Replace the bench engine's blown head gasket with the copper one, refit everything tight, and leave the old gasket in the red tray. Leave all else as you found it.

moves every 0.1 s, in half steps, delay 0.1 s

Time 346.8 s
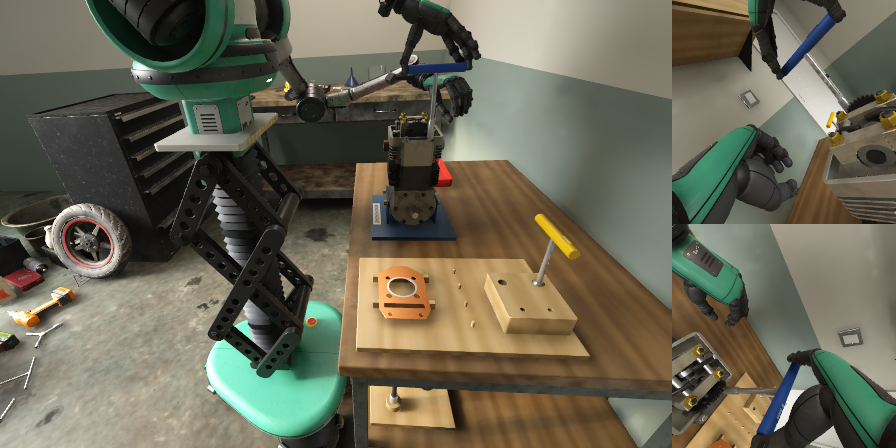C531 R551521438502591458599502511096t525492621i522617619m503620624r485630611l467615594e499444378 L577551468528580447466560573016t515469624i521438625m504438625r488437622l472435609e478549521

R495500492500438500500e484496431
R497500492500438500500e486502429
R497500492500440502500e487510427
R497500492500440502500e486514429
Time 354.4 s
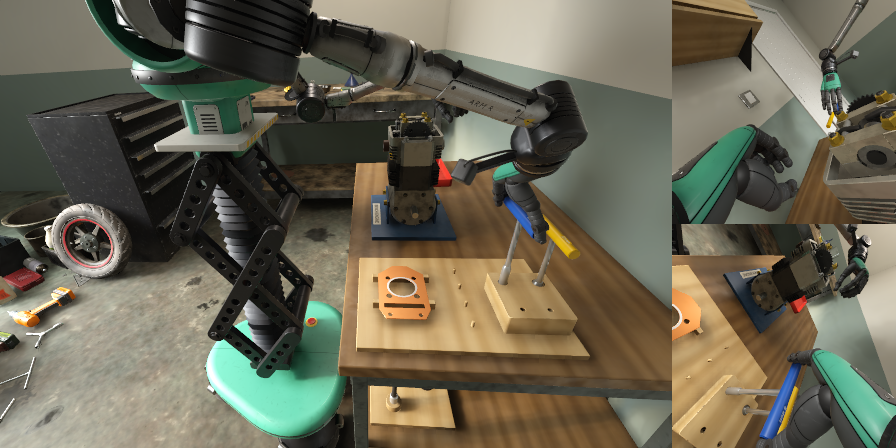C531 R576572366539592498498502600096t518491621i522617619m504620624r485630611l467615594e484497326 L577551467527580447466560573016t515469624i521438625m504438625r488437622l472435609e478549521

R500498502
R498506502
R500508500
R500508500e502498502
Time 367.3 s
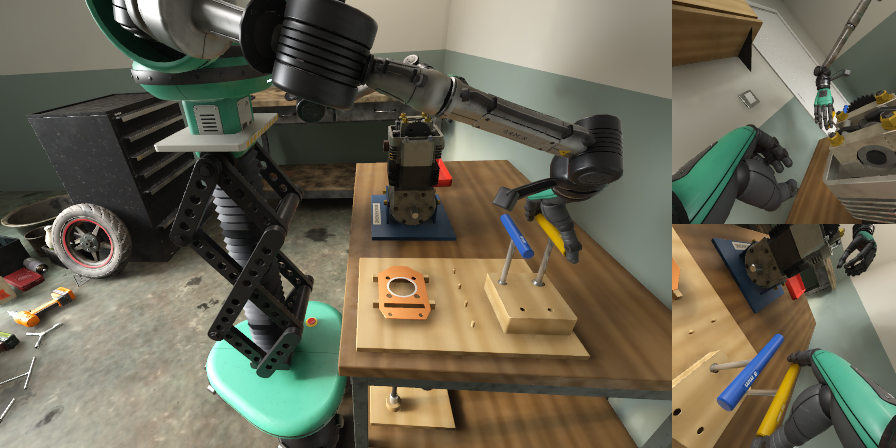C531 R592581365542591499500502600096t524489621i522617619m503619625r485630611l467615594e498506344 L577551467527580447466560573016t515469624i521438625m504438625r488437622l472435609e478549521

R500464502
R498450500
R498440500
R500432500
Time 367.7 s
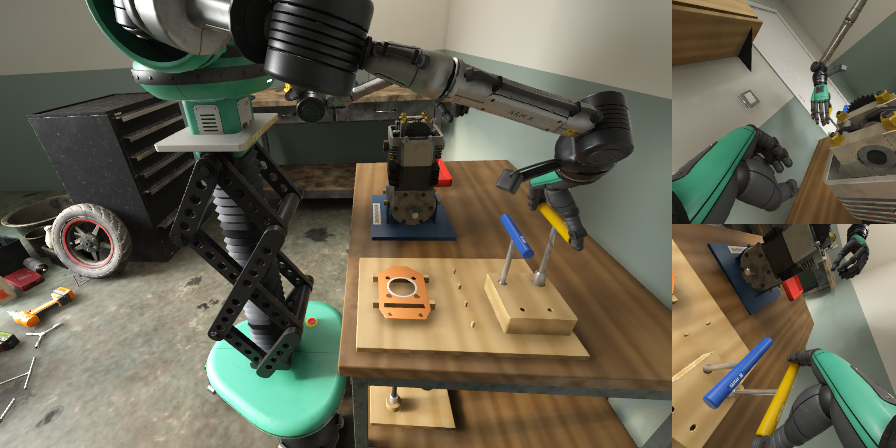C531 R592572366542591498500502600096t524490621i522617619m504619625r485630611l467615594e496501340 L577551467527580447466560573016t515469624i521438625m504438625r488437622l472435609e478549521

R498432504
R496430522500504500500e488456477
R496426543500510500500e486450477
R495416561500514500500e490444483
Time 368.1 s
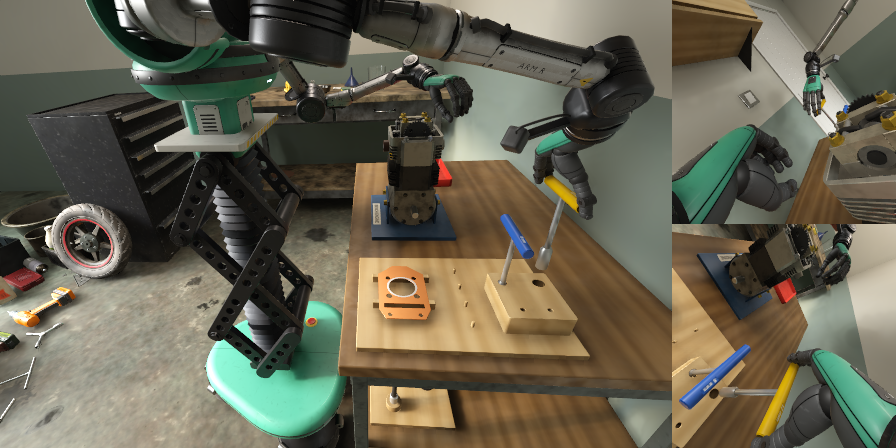C531 R592561368542591497501502600096t524489621i522617619m504619625r485630611l467615594e495496336 L577551467527580447466559573016t515469624i521438625m504438625r488437622l472435609e478549521

R492408569500514500500e493440489
R490404571502514500500
R486408572502514502500
R472414573502510502500
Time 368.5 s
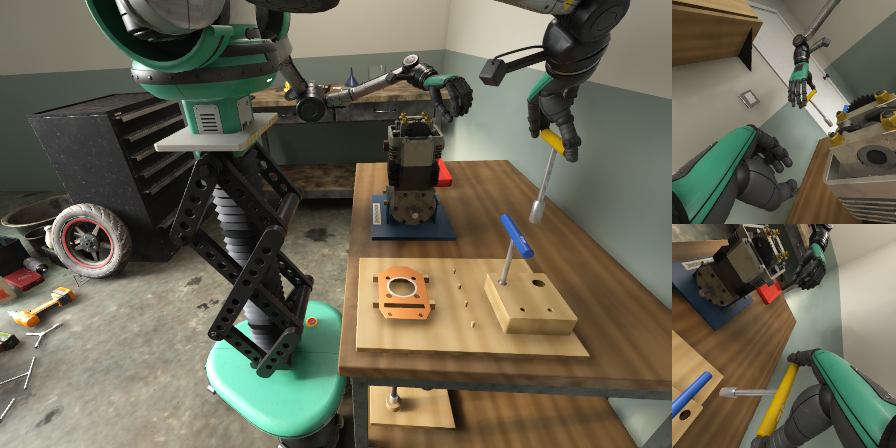C531 R590541383541591493513502599096t524489621i522617619m504619625r485630611l467615594e493482333 L577551467527580447466560573016t515469624i521438625m504438625r488437622l472435609e478549521

R458420572500506500500e486440495
R442430571
R432436570
R426440571
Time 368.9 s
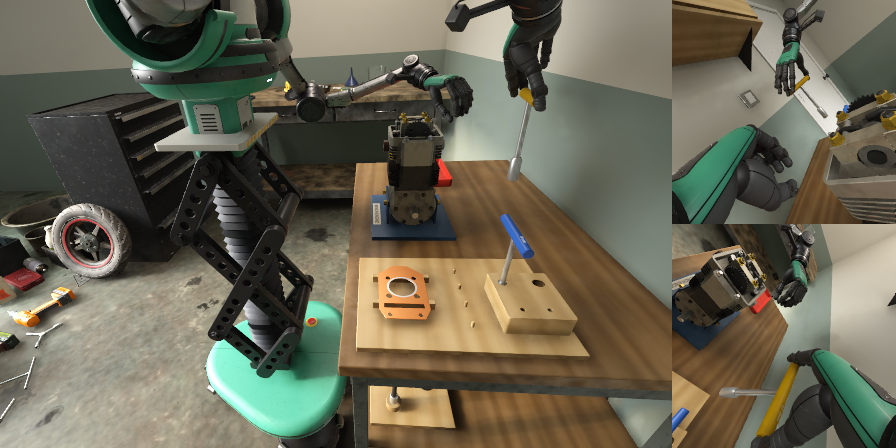C531 R581528395541591491515503599096t524489621i522617619m504619625r485630611l467615594e490473333 L577551467527580447466560573016t515469624i521438625m504438625r488437622l472435609e478549521

R426440569
R428440569500498502500e480452502
R428442571e483450508
R428442573e487452513
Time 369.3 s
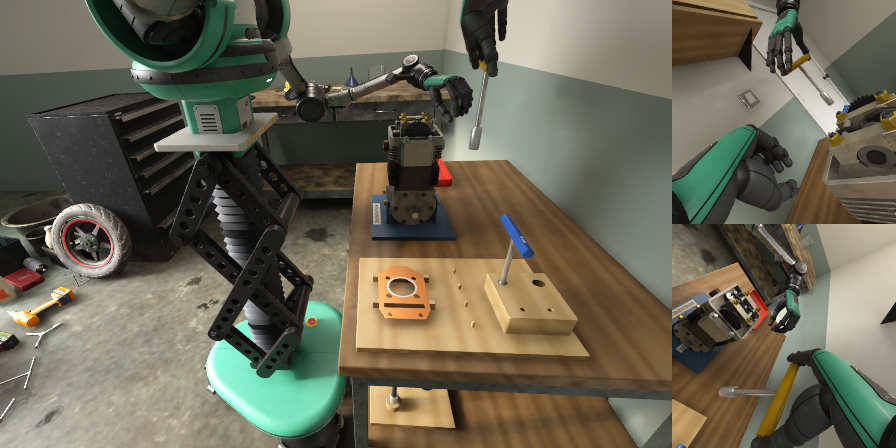C531 R567516409541591491515503599096t524489621i522617619m504619625r485630611l467615594e486464331 L577551467527580447466560573016t515469624i521438625m504438625r488437622l472435609e478549521

R428444575500496500500e489454517
R431454581500494500500
R436468590500492500500
R445486599500490502500
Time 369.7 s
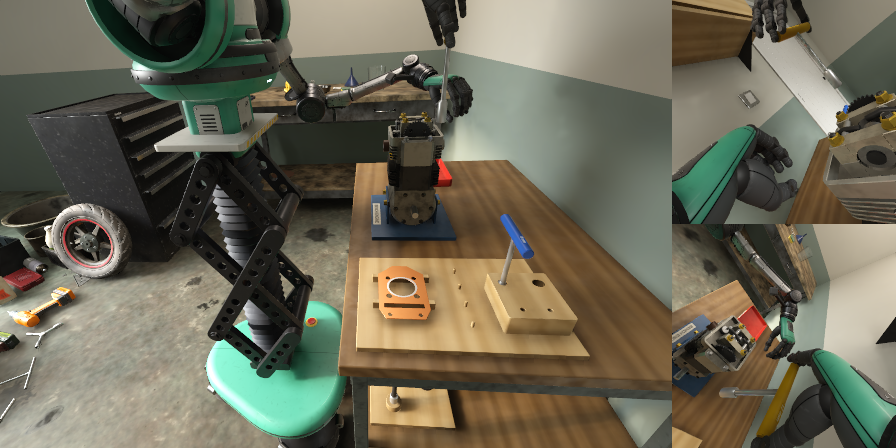C531 R551506427541591492511503599096t524489621i522617619m504619625r485630611l467615594e484453337 L576551467528580447466560573016t515469624i521438625m504438625r488437622l472435609e478549521

R453496603502486500500e527468556
R458504596502486500500
R461504584500488500500
R473514555
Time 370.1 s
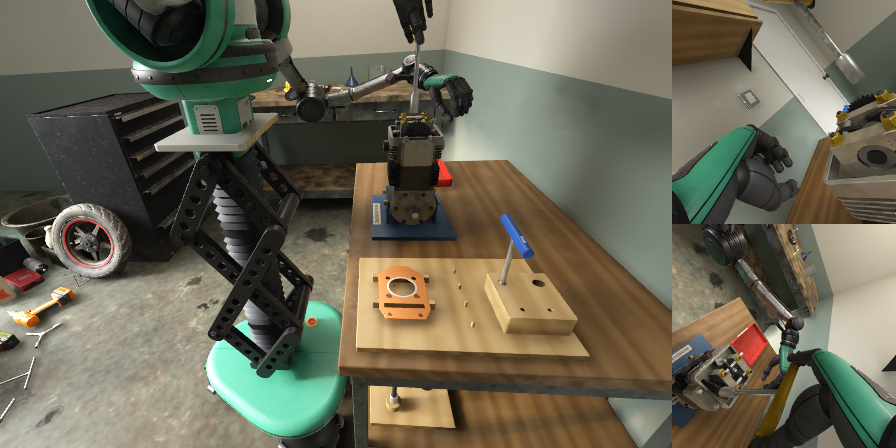C531 R542507446541591496503504600096t524489621i522617619m504619625r485630611l467615594e490447348 L577551468527580447466560573016t515469624i521438625m504438625r488437622l472435609e478549521

R486522527502496500500
R497520506
hold
hold
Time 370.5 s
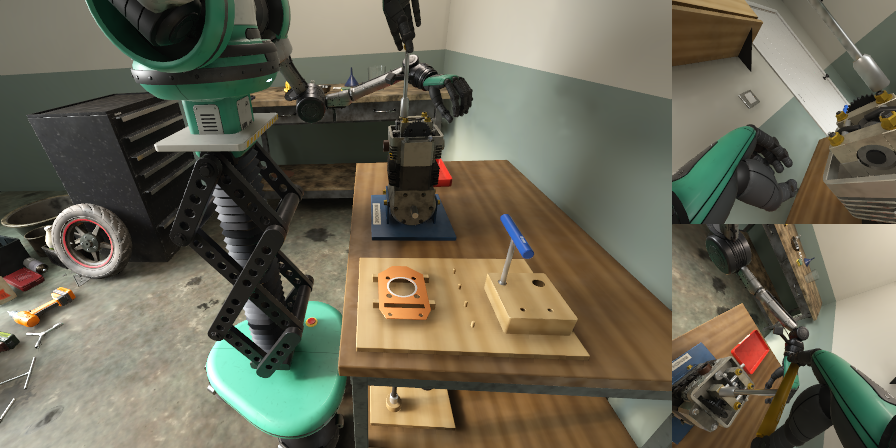C531 R540510450541591497501503600096t524489621i522617619m504619625r485630611l467615594e491447350 L577551468527580447466560573016t515469624i521438625m504438625r488437622l472435609e478549521

hold
hold
R502500498504496502500
R504502496508492501500
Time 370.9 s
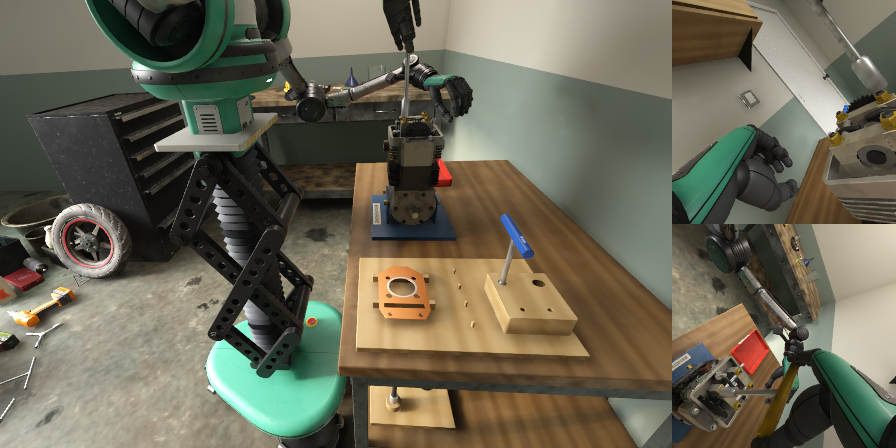C531 R541510450541591498500502600096t524489621i522617619m504619625r485630611l467615594e492448350 L576551468528580447466560573016t515469624i521438625m504438625r488437622l472435609e478549521

R504504496
R500506496
R498506500
R498506502
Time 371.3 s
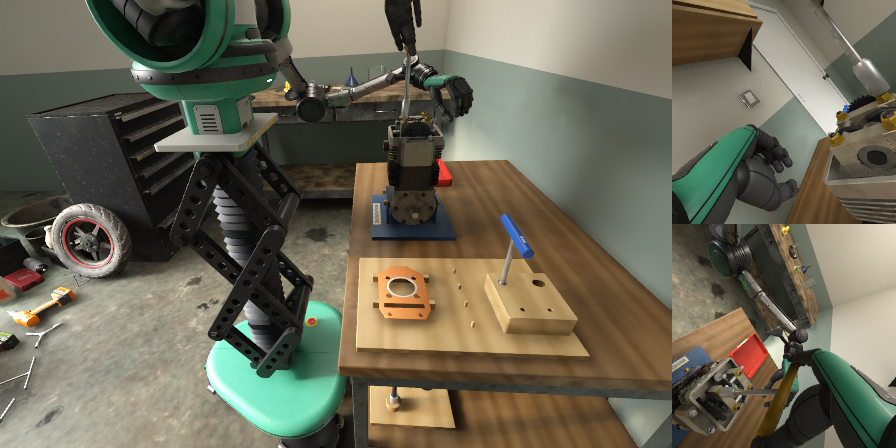C531 R541511449541591502497499600096t523490621i522617619m504618626r485630611l467615594e492451348 L577551467527580447466559573016t515469624i521438625m504438625r488437622l472435609e478549521

hold
hold
hold
R502496500
R502490502
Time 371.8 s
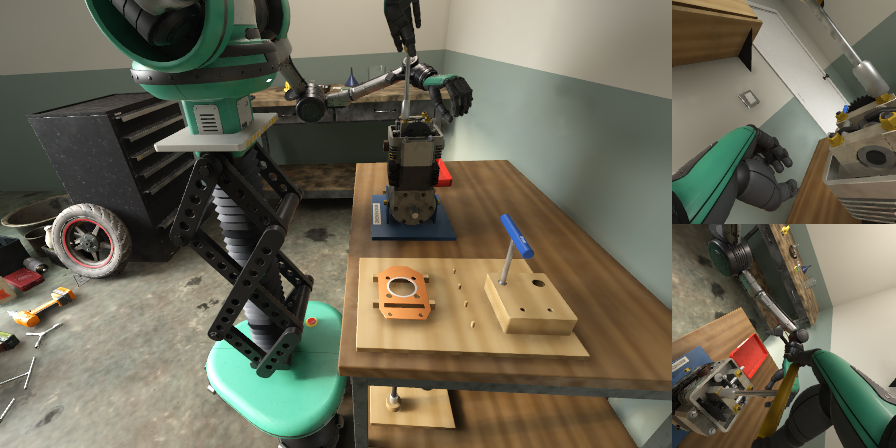C531 R541511449541591502498499600096t523488621i522617619m504618626r485630611l467615594e492451348 L577551467528580447466560573016t515469624i521438625m504438625r488437622l472435609e478549521

R502492502
R500498502t502510502
R498502500t503510502e498494504
R498504500
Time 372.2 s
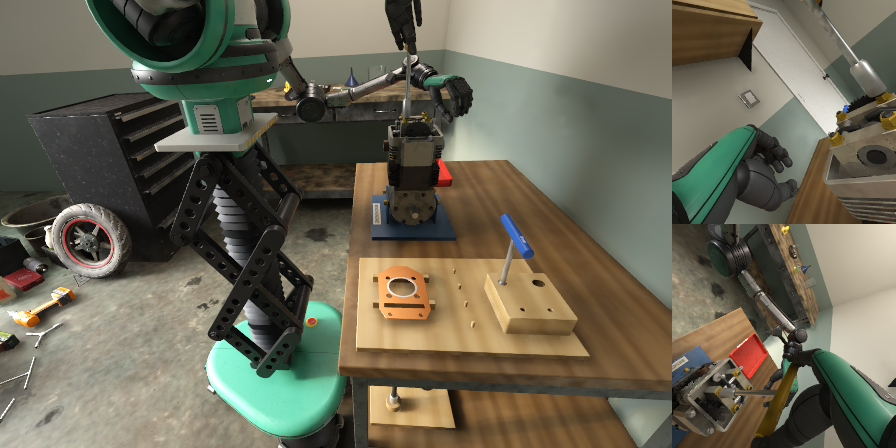C531 R541511450541591502498499600096t525489621i522617619m504617626r485630611l467615594e492451348 L577551468527580447466560573016t515469624i521438625m504438625r488437622l472435609e478549521

R498504500t497510502
R500504500t493510503
R500504500t492511503m502489503
hold
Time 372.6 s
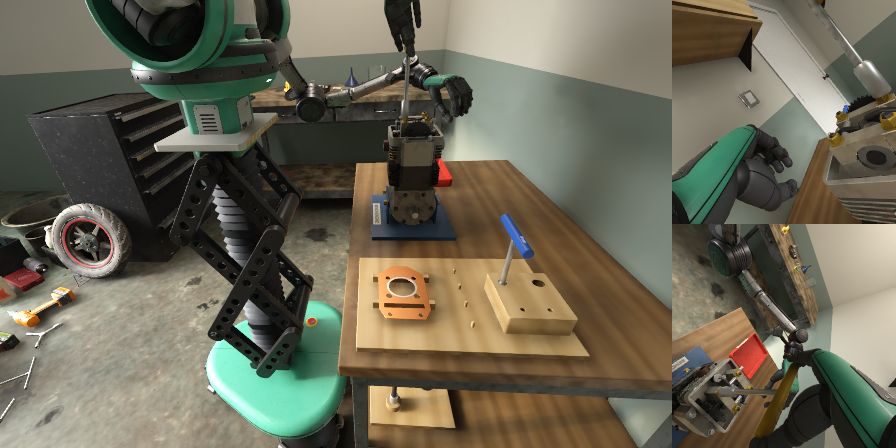C531 R541511450541591502498499600096t523488621i522617619m504618626r485630611l467615594e492450348 L576551467528580447466560573016t515469624i521438625m504438625r488437622l472435609e478549521

hold
hold
R502494498
R504488498
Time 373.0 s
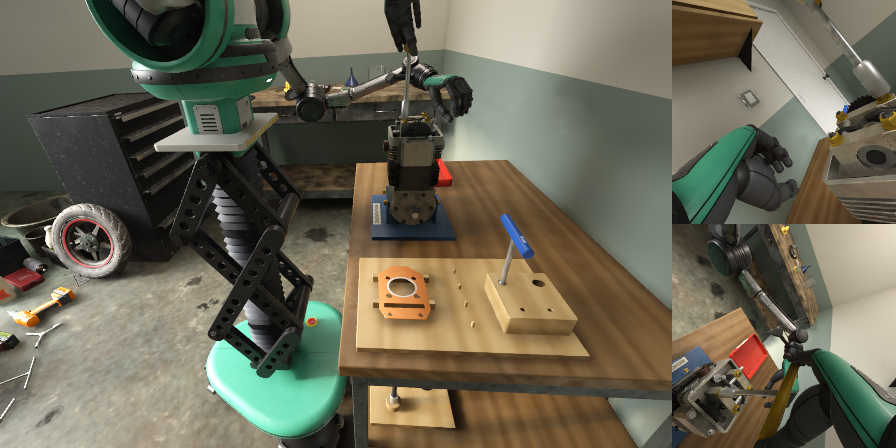C531 R541511450541591502498499600096t520488621i522617619m504618625r485630611l467615594e492450348 L576551467528580447466560573016t515469624i521438625m504438625r488437622l472435609e478549521

R504490498
R502498500t506508502
R500504500t510508502
R498506500t507508502m500490503
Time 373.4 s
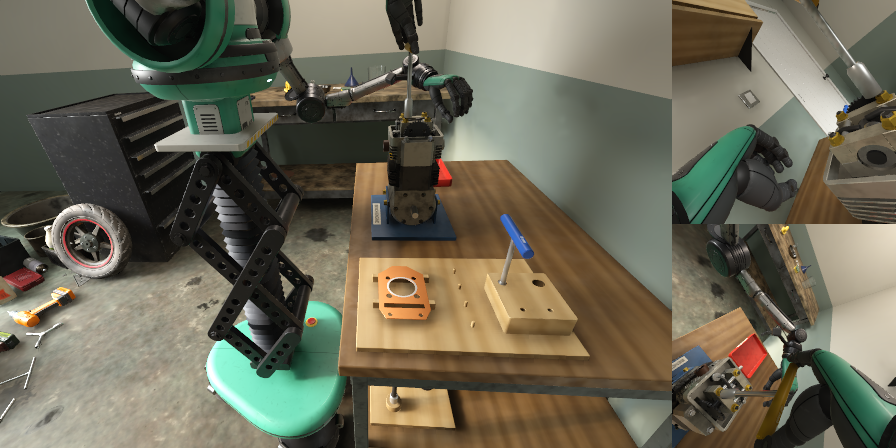C531 R542510449541591502498499600096t524491622i522617619m505615626r485630611l467615594e492451348 L577551467527580447466560573016t515469624i521438625m504438625r488437622l472435609e478549521

R498508500t500508502
R500508500t496508502
Rt496509502
hold
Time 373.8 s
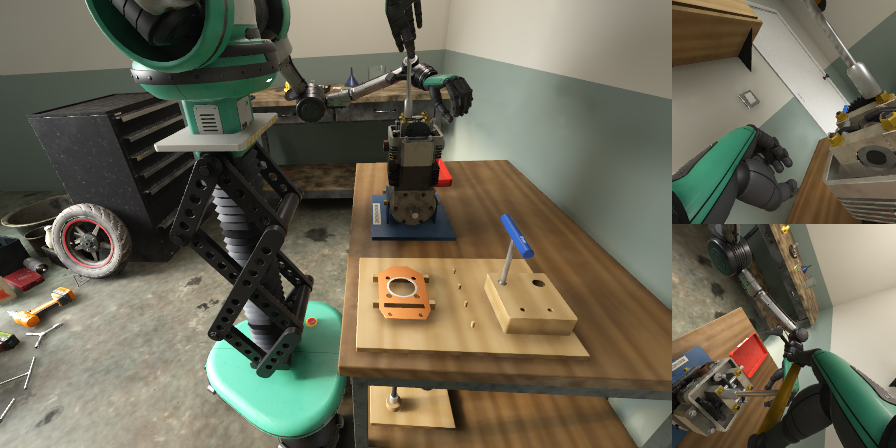C531 R542512449541591502498499600096t527490622i522617619m505615627r485630611l467615594e493451348 L577551467528580447466560573016t515469624i521438625m504438625r488437622l472435609e478549521

Rt498509502
hold
Rt496508502m501490502
R498492500t494508502m501490502
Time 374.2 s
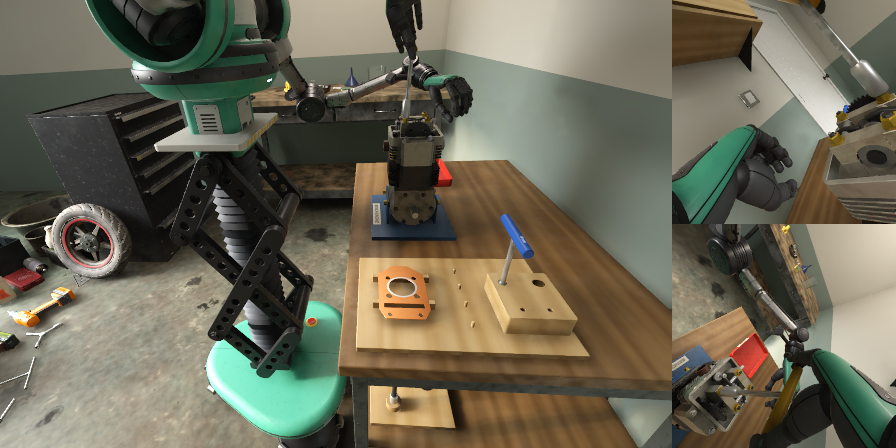C531 R542512449541591502498499600096t526491622i522617619m505614627r485630611l467615594e493451348 L577551467527580447466560573016t515469624i521438625m504438625r488437622l472435609e478549521

R494484499t495509502
R494482499t497510502
R496492498t500510502
R498502500m500489503
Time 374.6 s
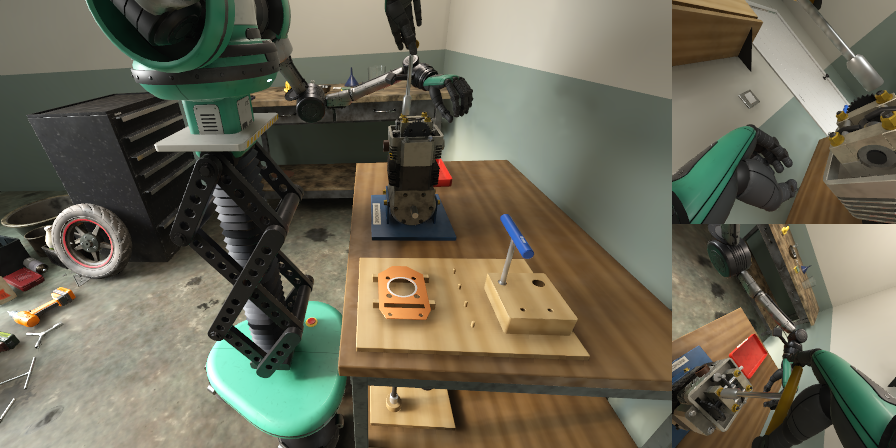C531 R541510449541591502497499600096t522490622i522617619m505615626r485630611l467615594e492450348 L577551467527580447466560573016t515469624i521438625m504438625r488437622l472435609e478549521

R500508500
R500508500
R500506500
R498504500
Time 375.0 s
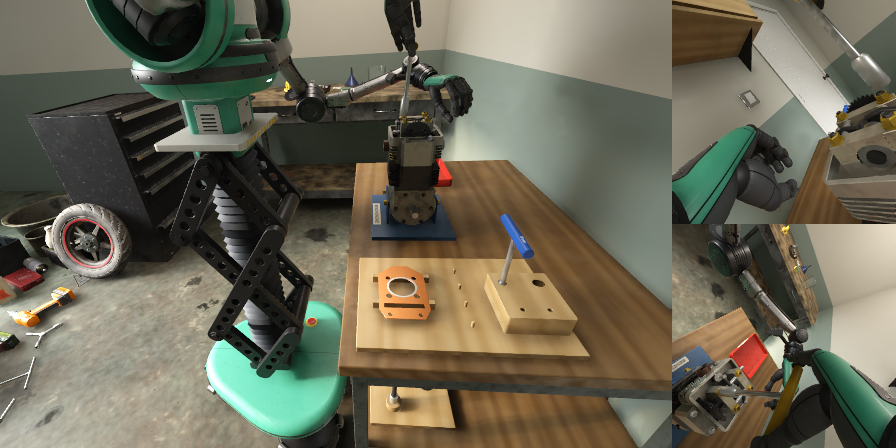C531 R541511449541591502498499600096t524490622i522617619m505616626r485630611l467615594e492451348 L577551467527580447466560573016t515469624i521438625m504438625r488437622l472435609e478549521

hold
hold
R500498500t497510502m501488503
Rt495509501m501488503
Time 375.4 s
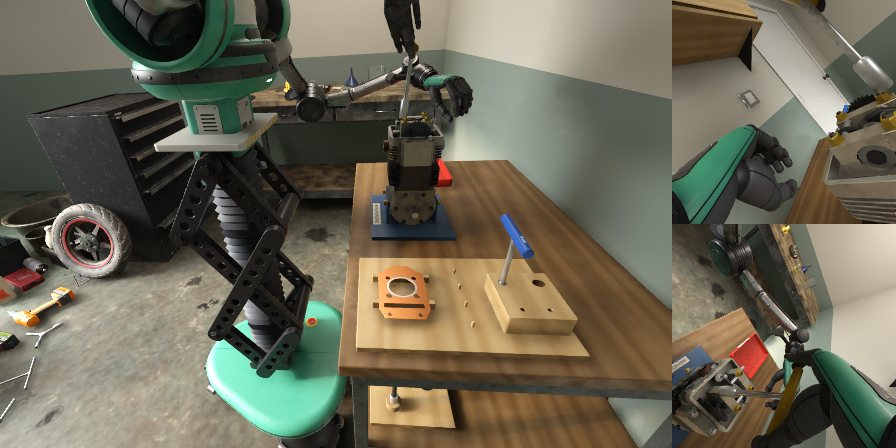C531 R541512449541591502498499600096t523491622i522617619m505614627r485630611l467615594e492451348 L577551467528580447466560573016t515469624i521438625m504438625r488437622l472435609e478549521

Rm500494501
hold
hold
R500500500
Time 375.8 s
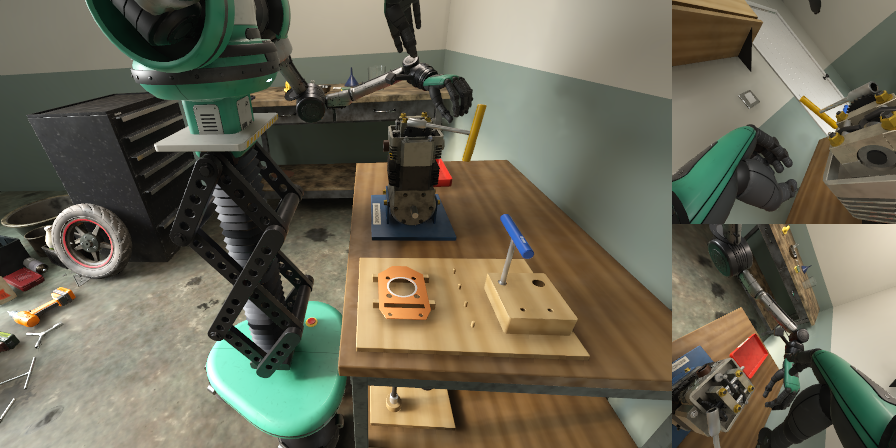C531 R541512449541591502498499600094t519500623i522617619m505602630r485630611l467615594e492451348 L577551467528580447466560573016t515469624i521438625m504438625r488437622l472435609e478549521

hold
hold
hold
R491490507493514493500e478448528
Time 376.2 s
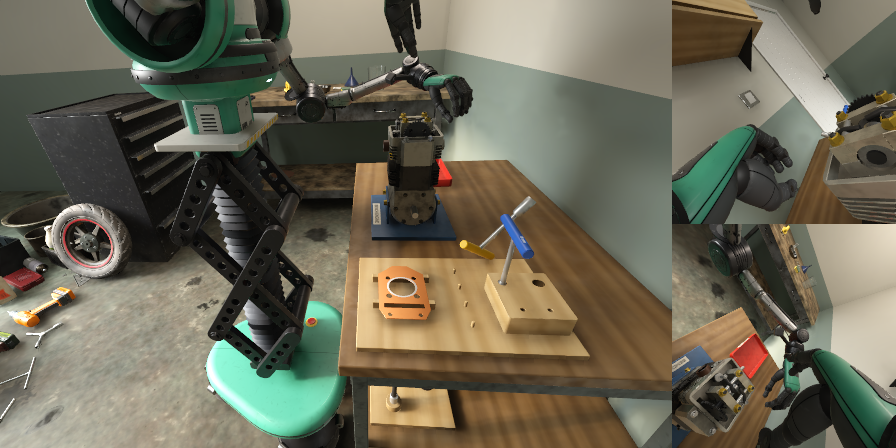C531 R541512449541591502498499600094t518500623i522617619m505602630r485630611l467615594e492451348 L577551467528580447466560573016t515469624i521438625m504438625r488437622l472435609e478549521

R483482512489526487500
R483486512489524487500
R491498507
R498508500
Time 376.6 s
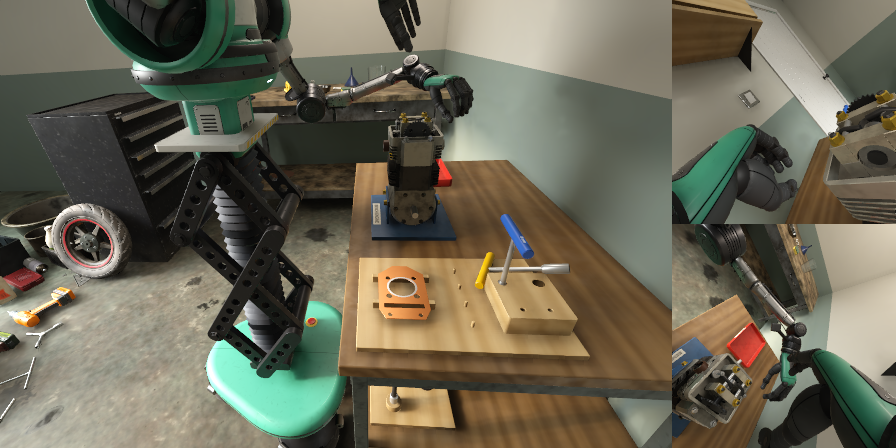C531 R539510451546588490511505599094t518500623i522617619m505602630r485630611l467615594e487439356 L576551468528580447466560573016t515469624i521438625m504438625r488437622l472435609e478549521

R502508496
R502510496
hold
R498504502
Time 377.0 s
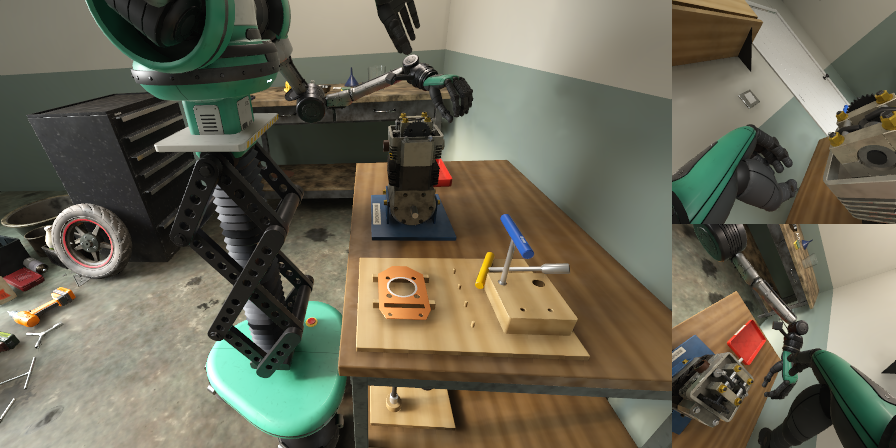C531 R539511450546588490511505599094t518500623i522617619m505602630r485630611l467615594e488439356 L577551467527580447466559573016t515469624i521438625m504438625r488437622l472435609e478549521

hold
hold
hold
hold
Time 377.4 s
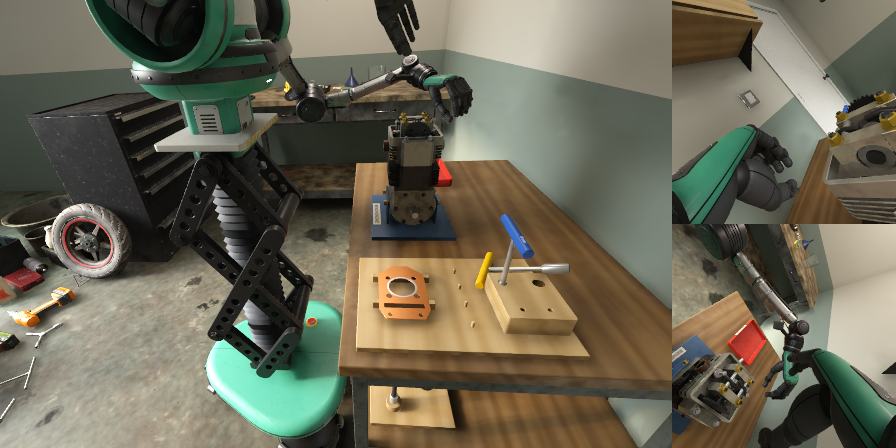C531 R539512450546588490511505599094t518500623i522617619m505602630r485630611l467615594e488439356 L576551468528580447466560573016t515469624i521438625m504438625r488437622l472435609e478549521

Rt498488499m499517495
Rt498485499m499521494
Rt498487498m499521493
Rt499490498m500519491
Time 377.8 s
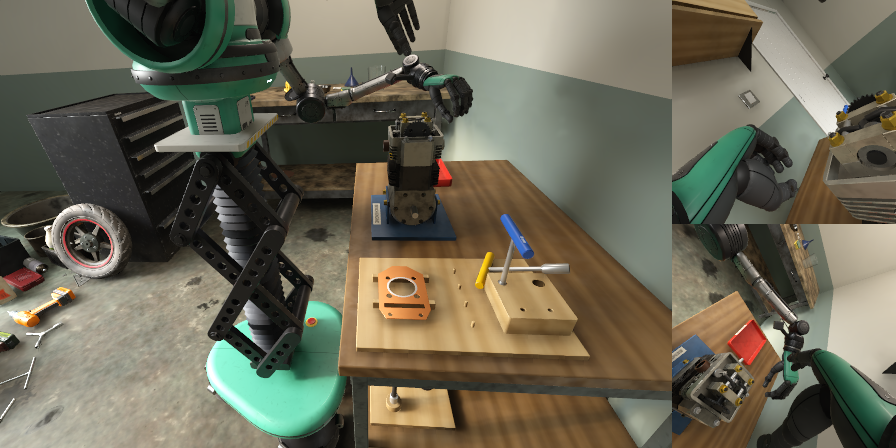C531 R539512450546588490511505599096t517488623i522617619m504620625r485630611l467615594e488439356 L577551467528580447466560573016t515469624i521438625m504438625r488437622l472435609e478549521

Rt499492497
hold
hold
hold
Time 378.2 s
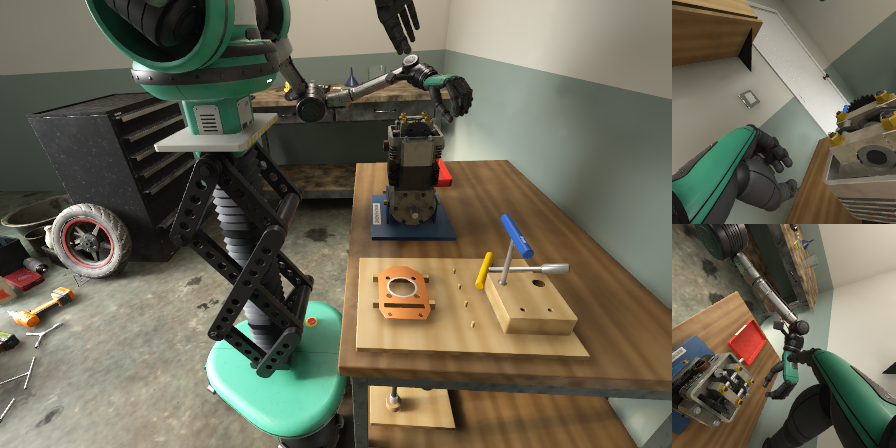C531 R539512450546588490511505599096t516479620i522617619m504635617r485630611l467615594e488439356 L577551467528580447466560573016t515469624i521438625m504438625r488437622l472435609e478549521

hold
R504508480500502500500
R510520457500504500500
R518534430500508498500e484510459
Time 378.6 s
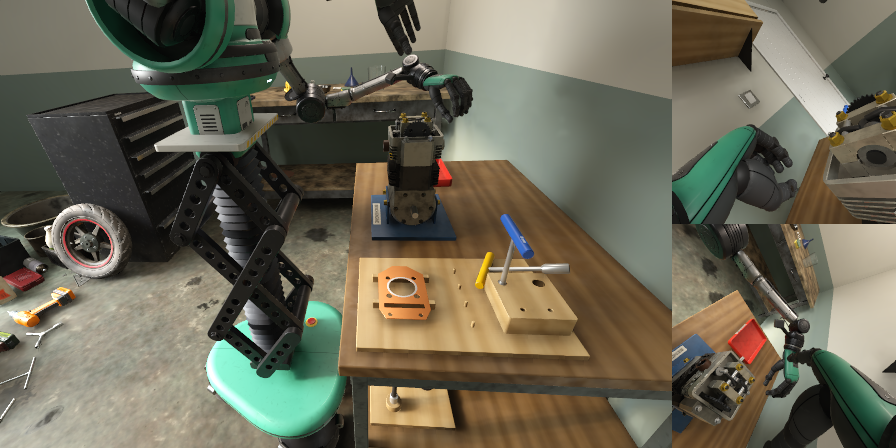C531 R539513448546588490512505599096t515479619i522617619m504635617r485630611l467615594e487440355 L577551468528580447466560573016t515469624i521438625m504438625r488437622l472435609e478549521

R520542414500510496500e478512452
R521546404498512496500e477522444
R523548402498512498500e485554427
R525548401498512498500e486578415
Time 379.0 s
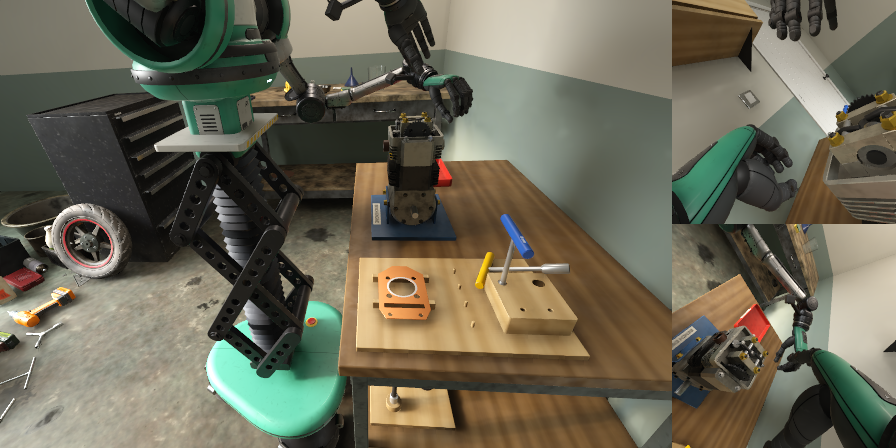C531 R544522428547587486520505598096t515479619i522617619m504635617r485630611l467615594e483446342 L576551467527580447466560573016t515469624i521438625m504438625r488437622l472435609e478549521

R525548401498512496500e482594413
R525548401498512496500e473590422
R523552404498512496500e466580435
R525564417498512496500e474572452
